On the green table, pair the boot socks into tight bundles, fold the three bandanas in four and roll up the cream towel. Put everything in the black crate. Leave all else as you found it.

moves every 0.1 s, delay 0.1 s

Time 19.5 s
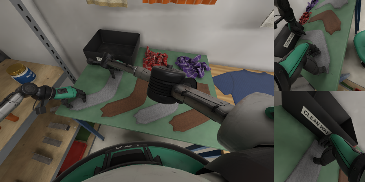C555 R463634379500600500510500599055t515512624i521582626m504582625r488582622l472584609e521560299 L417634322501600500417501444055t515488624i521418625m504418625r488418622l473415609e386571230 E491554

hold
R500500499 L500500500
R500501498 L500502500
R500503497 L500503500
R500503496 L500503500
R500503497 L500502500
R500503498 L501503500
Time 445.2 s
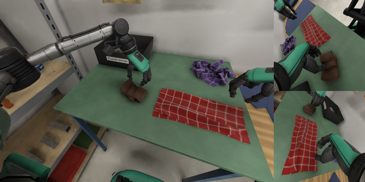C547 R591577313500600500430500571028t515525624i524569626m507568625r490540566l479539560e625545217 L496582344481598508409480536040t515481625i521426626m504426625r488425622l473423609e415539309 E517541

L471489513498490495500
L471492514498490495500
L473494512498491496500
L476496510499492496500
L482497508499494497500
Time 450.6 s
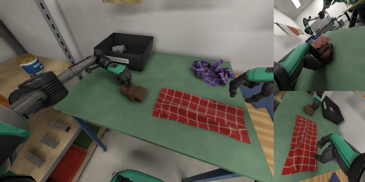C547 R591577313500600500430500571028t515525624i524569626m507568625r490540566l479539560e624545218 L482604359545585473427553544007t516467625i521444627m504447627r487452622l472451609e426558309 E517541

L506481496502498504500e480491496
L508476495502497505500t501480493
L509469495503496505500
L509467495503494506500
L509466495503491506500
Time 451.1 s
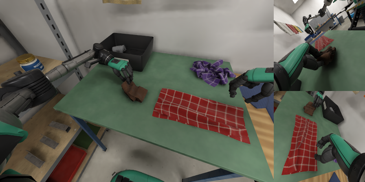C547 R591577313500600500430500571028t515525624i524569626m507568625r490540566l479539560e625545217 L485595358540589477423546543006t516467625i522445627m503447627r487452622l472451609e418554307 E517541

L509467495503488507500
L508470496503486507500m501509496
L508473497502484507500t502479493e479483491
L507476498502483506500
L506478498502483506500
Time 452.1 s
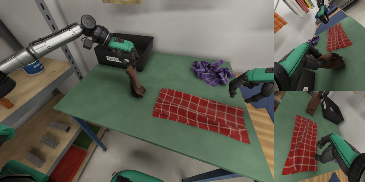C547 R591577313500600500430500571028t515525624i524569626m507568625r490540566l479539560e625545217 L492570357524597500403524499006t515467625i522446626m504447627r487452622l472451609e400540299 E517541

L502485503500482504500
L503485503500482503500
L503486504499482503500
L502488504499482503500i498513495
L502489505499482503500e500489501
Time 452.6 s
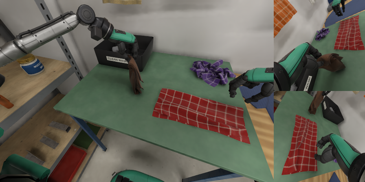C547 R591577313500600500430500571028t515525624i524569626m507568625r490540566l479539560e625545217 L493563359517598506407518469006t514467625i522446626m504447627r487452622l472451609e398536298 E517541

L502490505500482502500
L502491505500482501500
L502493504499483501500
L501495504499485500500
L501497504499489500500
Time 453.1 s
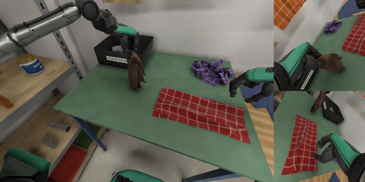C547 R591577313500600500430500571028t515525624i524569626m507568625r490540566l479539560e625545217 L494558361511599508420514442005t514467625i520446626m504447627r487452622l472451609e399531299 E517541

L500498503500493500500
L500498502500496500500
L500500500
hold
hold
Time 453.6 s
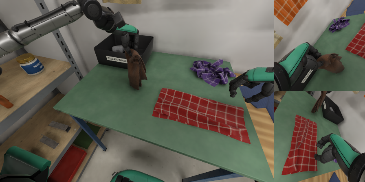C547 R591577313500600500430500571028t515525624i524569626m507568625r490540566l479539560e625545217 L494557362510599509428514432005t514467625i520446626m504447627r487452622l472451609e400531300 E517541

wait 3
L498501496501499500500
L495503491501498500500
L492506486501497499500
L490507484501496498500
L489510481502496499500
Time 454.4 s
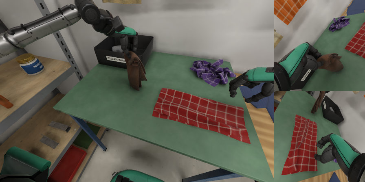C547 R591577313500600500430500571028t515525624i524569626m507568625r490540566l479539560e624545217 L492559359510599510429515431005t514467625i520446626m504447627r487452622l472451609e397531297 E517541

L488512480501497499500
L488514481
L488515482500499500500
L487516484
L486516485
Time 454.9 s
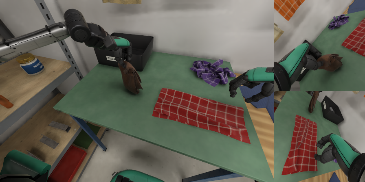C547 R591577313500600500430500571028t515525624i524569626m507568625r490540566l479539560e625545217 L487565350512599513432517428005t513467625i520446626m504447627r487452622l472451609e389532288 E517541

L486517487
L487519488
L491522491499500500500
L494523494498500501500
L497522498496500503500
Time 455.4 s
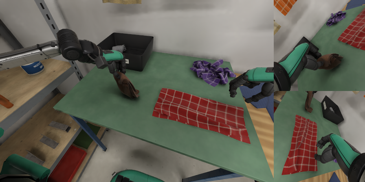C547 R591577313500600500430500571028t515525624i524569626m507568625r490540566l479539560e625545217 L480574344511599513433517428005t513467625i520446626m504447627r487452622l472451609e383533280 E517541

L499520500495500505500
L501516500495500505500
L501511500496500504500
L500505500
hold
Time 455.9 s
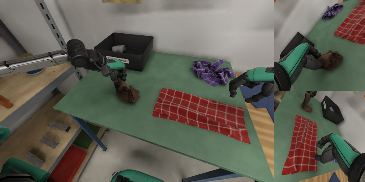C547 R591577313500600500430500571028t515525624i524569626m507568625r490540566l479539560e624545217 L479584343505600505432507427005t513467625i520446626m504447627r487452622l472451609e385534283 E517541

hold
hold
L503502501499500501500
L505505503497500503500
L508509505496499504500
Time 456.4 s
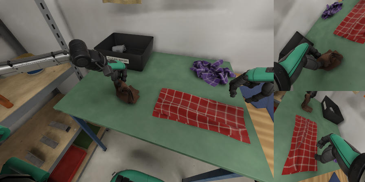C547 R591577313500600500430500571028t515525624i524569626m507568625r490540566l479539560e625545217 L480585343503600504431505427005t514467625i520446626m504447627r487452622l472451609e385535284 E517541

L510511506495499506500e515502520
L513513507493500507500
L514512508492500507500
L514514508492500507500
L514513508492500508500
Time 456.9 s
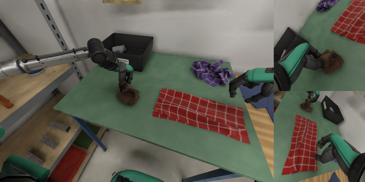C547 R591577313500600500430500571028t515525624i524569626m507568625r490540566l479539560e625545217 L485591346493599492432489427005t514467625i520446626m504447627r487452622l472451609e394537294 E517541

L514513508492500508500
L514512508493500507500
L512513507494499506500
L509512506496499505500
L506510504497500503500
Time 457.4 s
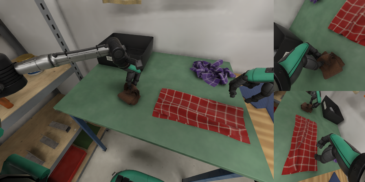C547 R591577313500600500430500571028t515525624i524569626m507568625r490540566l479539560e624545217 L491598350481596480435472430005t514467625i520446626m504447627r487452622l472451609e407540305 E517541

L503507503
L501504501
hold
hold
hold
L501499501
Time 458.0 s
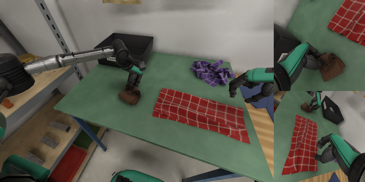C547 R591577313500600500430500571028t515525624i524569626m507568625r490540566l479539560e625545217 L493600351479595478435470430005t514467625i520446626m504447627r487452622l472451609e410541307 E517541

L502499502t502487496i500505498m500501498r499494501l498494501
L503498503t501503499i501489501m500487500r499484501l497483502
L502498503t501513500i501481500m500480499r500475500l500477501
L502498503t501516500i500481500r500481500l502479499
L502498502t500514500i500486498m501487499r501491499
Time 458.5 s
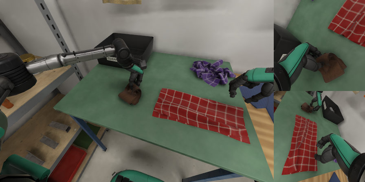C547 R591577313500600500430500571028t515525624i524569626m507568625r490540566l479539560e624545217 L493600352479595478435470430026t515474625i521433627m504432626r487433623l470432611e411541307 E517541

L502498502t500506499i500495498m500494499r501494499l501494499
L502498502t500501500i500499499m500498500
L503499502
L503499502r500499500
L503498503
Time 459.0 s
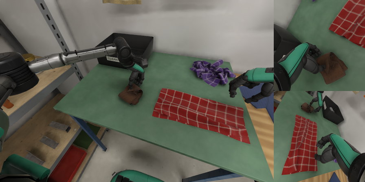C547 R591577313500600500430500571028t515525624i524569626m507568625r490540566l479539560e625545217 L495599353479595478435470430043t515482625i521424625m504425626r488424622l472423610e413541308 E517541

L502498503
L502498502
L502499502
hold
hold
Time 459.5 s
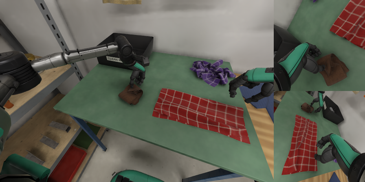C547 R591577313500600500430500571028t515525624i524569626m507568625r490540566l479539560e625545217 L496599354479595478435470430042t515482625i521424625m504425626r488424622l472423610e414541309 E517541

hold
L500495500t500505500i500495500m500495500r500495500l501494500
L500489501t500506500i500494500m500493500r500494500l501493500
L500482501
L500479500e499489501
L496478497503500497500
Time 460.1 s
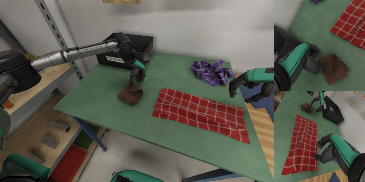C547 R591577313500600500430500571028t515525624i524569626m507568625r490540566l479539560e625545217 L496595355479595478435470430053t515487625i521419625m504419626r488419622l473416610e415540309 E517541

L492479493507500494500
L487484489510499492500
L485489486511499490500
L485493485512499489500
L485495486512499488500
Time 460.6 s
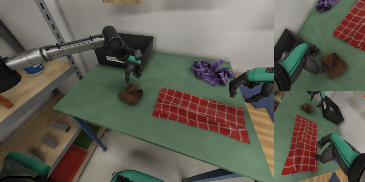C547 R591577313500600500430500571028t515525624i524569626m507568625r490540566l479539560e625545217 L492586351489599490433486427054t515488625i521419625m504418626r488418622l473416610e403536302 E517541

L485498485512499488500
L485498486512499489500
L486499486511499490500
L488499488509499491500
L491500490507500493500
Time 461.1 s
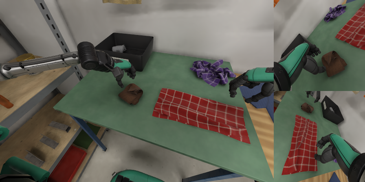C547 R591577313500600500430500571028t515525624i524569626m507568625r490540566l479539560e625545217 L486584345509599512435515426054t515488625i521419625m504418626r488418622l473416610e387536286 E517541

L494500494505500495500
L497501497
L499501499501500499500
hold
L500500500
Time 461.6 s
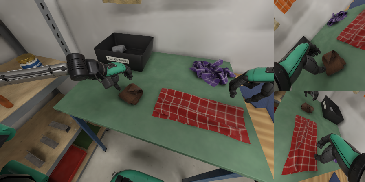C547 R591577313500600500430500571028t515525624i524569626m507568625r490540566l479539560e625545217 L483584342517597520436526427054t515488625i521419625m504418626r488418622l473416610e383535279 E517541

hold
hold
L500503497500499500500m500501500
L501506493501497499500
L501511490502496498500
L502514488503496498500
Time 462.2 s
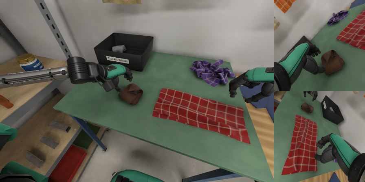C547 R591577313500600500430500571028t515525624i524569626m507568625r490540566l479539560e625545217 L483586341517596521439527426054t515488625i521419625m504418626r488418622l473416610e382535278 E517541

L502518488503496498500
L502520489502496498500
L502522492501497498500
L501522496
L500521499
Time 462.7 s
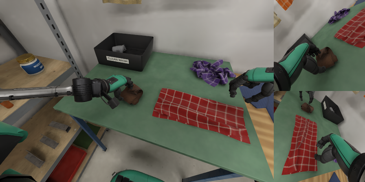C547 R591577313500600500430500571028t515525624i524569626m507568625r490540566l479539560e625545217 L484596336519595525444532423054t515488625i521419625m504419626r488418622l473416610e382537278 E517541

L500518501
L500514501
L500510501
hold
hold
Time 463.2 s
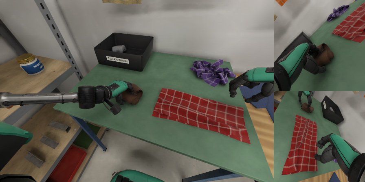C547 R591577313500600500430500571028t515525624i524569626m507568625r490540566l479539560e625545217 L484603336519595525444532423054t515488625i521419625m504419626r488418622l473416610e383540279 E517541

Lm500500499
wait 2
L501501502501500500500t500495500i500505500m500505500r500505500l500503500
L501502503502499499500m500504501
L501502502502499499500t500495500i500505500m500504501r500505500
L501501502502500499500t500496500i500505500m500505500r500505500l500503499
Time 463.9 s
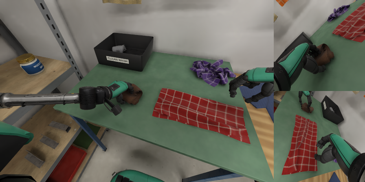C547 R591577313500600500430500571028t515525624i524569626m507568625r490540566l479539560e625545217 L485604337520594527445533423046t515484625i521423625m504422625r488422622l473419610e384540280 E517541

L501501502502500499500t500496500i500505500m500505500r500505500
L501501502502500498500t500496500i500505500m500505500r500505500l500503500
L501501501504500497500t500496500i500505500m500505500r500505500l500505500
L501501501505500497500t500495500i500505500m500505500r500505500l500506500
L501501501506500496500t500495500i500505500m500505500r500505500
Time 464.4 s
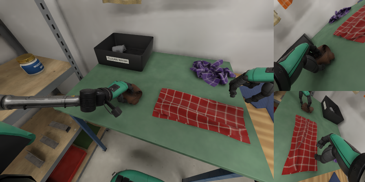C547 R591577313500600500430500571028t515525624i524569626m507568625r490540566l479539560e624545217 L485604338523592532446539425034t515479625i521429625m504429625r488430622l473424609e384541280 E517541

L501501502507500495500t500495500i500505500m500505500r500505500l500505500
L500502501508500494500t500494500i500505500m500506500r500505500l500505500
L500502501509500493500t500494500i500506500m500506500r500505500l500505500
L501502501507500495500t499494500i500506500m500506500r500505500l500505500
L501502502504500497500t499494499i500506499m500507499r500506500l500505500
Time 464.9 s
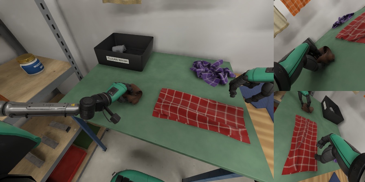C547 R591577313500600500430500571028t515525624i524569626m507568625r490540566l479539560e625545218 L486604339531584544451554432022t516472625i521436626m504435626r488438622l473432609e383543278 E517541

L501502502t500493499i500507499m500507499r500506500l500505500
Li500507500m500508499r500506500l500504500
Lt500498500m500503499r500506500l500504500
Li500508499r500506500l500505500
Lt500498499i500509498r500506499
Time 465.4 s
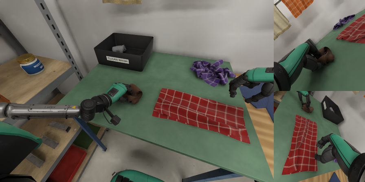C547 R591577313500600500430500571028t515525624i524569626m507568625r490540566l479539560e625545218 L487604339533583545451556433016t515471625i521441627m504438627r488446622l473439609e384544279 E517541

Lt500495499i500506499m500503499r500502499l500506500
Lt501489497i499507497m500505498l500505500
Lt501483496i499509497m500506498l500504500
Lt501481494i499511495m501506497
Li499511496
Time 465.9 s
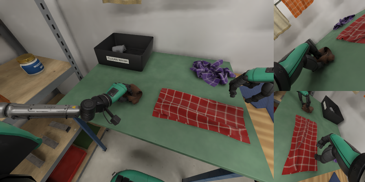C547 R591577313500600500430500571028t515525624i524569626m507568625r490540566l479539560e625545218 L487604339533583545451556433012t515469625i521442627m504440626r487448622l472447609e384544279 E517541

Lt501483495i499512496l500501500
L499501501m500506498
L499494501
L499486503r500502500
L499476505498499501500m500506498
L499469508
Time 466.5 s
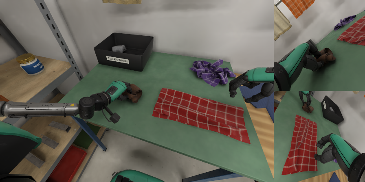C547 R591577313500600500430500571028t515525624i524569626m507568625r490540566l479539560e625545217 L486600340532583545451556433010t515467625i522443627m504441625r487448622l472448609e383543278 E517541

L498464510497499502500
L497463513497498502500i499512496
L497462517496497502500r500502499l500501500
L497464520496497503500t501483495m500505498
L496465523495496503500
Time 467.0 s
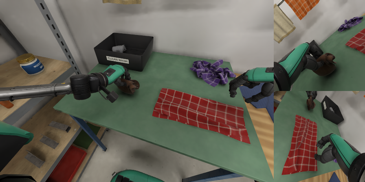C547 R591577313500600500430500571028t515525624i524569626m507568625r490540566l479539560e625545217 L485583347528587541452550428010t515467625i522443627m504442625r487449622l472448609e382537277 E517541

L496467524495495503500i498512495r501502499
L495470527494495503500e508494515
L495473529494495503500
L494475532494494503500i500512496
L494480533494493503500
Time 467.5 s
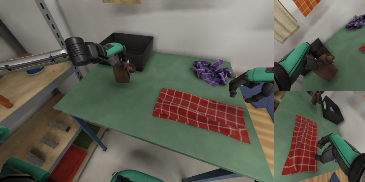C547 R591577313500600500430500571028t515525624i524569626m507568625r490540566l479539560e625545217 L482568360520592535456540420010t514468625i521443626m503442625r487449622l472449609e385534283 E517541

L493482536495493503500
L492485537496492503500
L492487538496492502500i498512496
L492489538496492501500
L492491539496492501500m501505498r500503500
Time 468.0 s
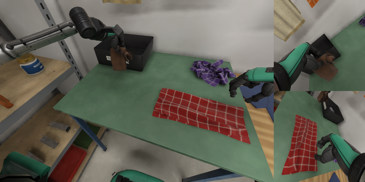C547 R591577313500600500430500571028t515525624i524569626m507568625r490540566l479539560e625545217 L478560378512595528465530411009t514468625i522444627m503442625r487449622l472449609e393534294 E517541

L491492538497492502500t502482494l500501500
L492494535498492502500
L493496530498493501500
L495498523499495500500e513496510
L496499515499497500500
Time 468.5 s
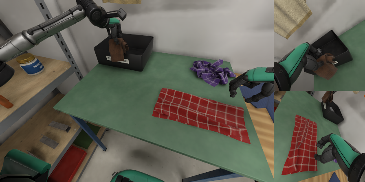C547 R591577313500600500430500571028t515525624i524569626m507568625r490540566l479539560e624544217 L474557396506597523476524406009t514468625i521444627m504443625r487450623l472450609e403533303 E517541

L498500507500498500500
L499500502
hold
hold
hold
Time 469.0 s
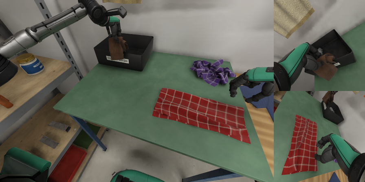C547 R591577313500600500430500571028t515525624i524569626m507568625r490540566l479539560e625544217 L473557399506597523478524405009t514467625i521444627m504443625r487450623l472450609e406532304 E517541

hold
L500499500
hold
hold
hold
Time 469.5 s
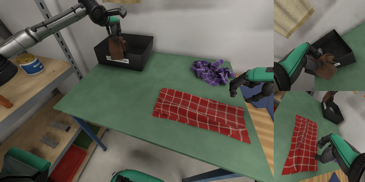C547 R591577313500600500430500571028t515525624i524569626m507568625r490540566l479539560e625544217 L473557399506597523478524405009t514467625i521444627m504443625r487450623l472450609e406532304 E517541

hold
hold
hold
hold
hold
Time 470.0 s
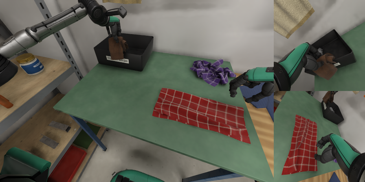C547 R591577313500600500430500571028t515525624i524569626m507568625r490540566l479539560e625544217 L474557399506597523478524405009t514467625i521444627m504443625r487450623l472450609e406532304 E517541

hold
L499496501501499500500
L499492503503499500500
L500490504504498500500
L500490503504498499500
L500490503503498499500
L499491503503499500500
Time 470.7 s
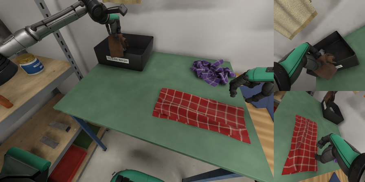C547 R591577313500600500430500571028t515525624i524569626m507568625r490540566l479539560e625544217 L473554400506596528480528406009t514467625i521444627m504443625r487450623l472450609e406532305 E517541

L499494503502499500500
hold
L500499500
hold
hold
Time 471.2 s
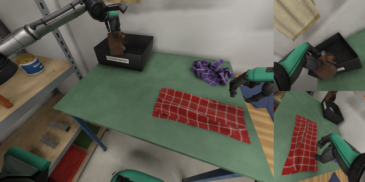C547 R591577313500600500430500571028t515525624i524569626m507568625r490540566l479539560e625544217 L473551401506595530482531407009t514467625i521444627m504443625r487450623l472450609e406531305 E517541

B501501499
B507505496
B515512492
B524519487
B531524484
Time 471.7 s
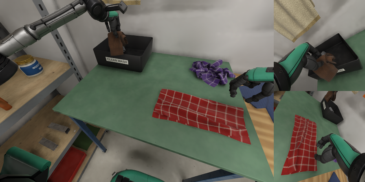C547 R591577314500600501430500571028t515525624i524569626m507568625r490540566l479539560e624545219 L473550402506595531482531407009t514467625i521444627m504443625r487450623l472450609e406532306 E517541

B535526481
B535526481
B531524482
B526520486
B518514490
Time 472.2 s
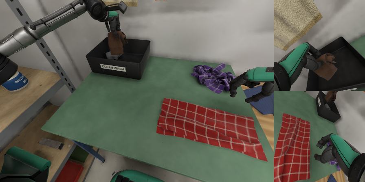C548 R591577313500600500430500571028t515525624i524569626m507568625r490540566l479539560e625544217 L473552401506595530482531407009t514467625i521444627m504443625r487450623l472450609e406531304 E517541

B509507495
hold
hold
hold
hold
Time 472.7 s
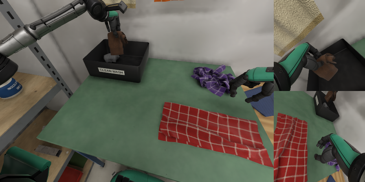C547 R591577313500600500430500571028t515525624i524569626m507568625r490540566l479539560e624545218 L473551401506595530482531407009t514467625i521444627m504443625r487450623l472450609e406531305 E517541

hold
L495503503
L490505504499499500500
L483508507
L478512511498499500500
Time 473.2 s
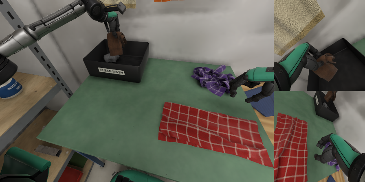C547 R591577313500600500430500571028t515525624i524569626m507568625r490540566l479539560e625544217 L471552402505595530482530406009t514467625i521444627m504443625r487450623l472450609e406532304 E517541

L474516514497499500500
L473517515497499500500
L474517515497500501500
L475518514497500501500
L477519516496500501500
